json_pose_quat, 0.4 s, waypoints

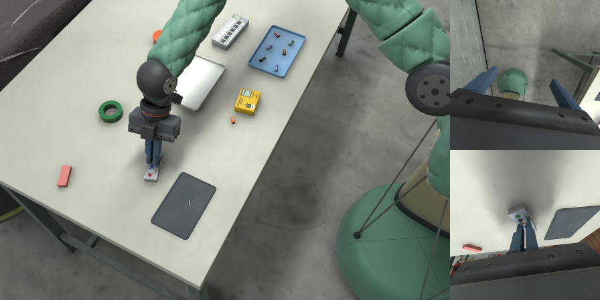R 571 -712 33, 44 16 -89, -35 94 0, 5. L 717 -46 235, 0 0 -100, 0 -100 0, 110. Camera 881 -269 922, -42 -31 -86, -59 80 0
{"right": {"position": [0.571, -0.712, 0.033], "rotation": [0.235, -0.171, 0.956, 0.041], "gripper": 0.005}, "left": {"position": [0.717, -0.046, 0.235], "rotation": [0.001, -1.000, 0.000, 0.001], "gripper": 0.110}}

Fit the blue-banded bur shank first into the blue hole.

{"right": {"position": [0.570, -0.711, 0.042], "gripper": 0.045}}
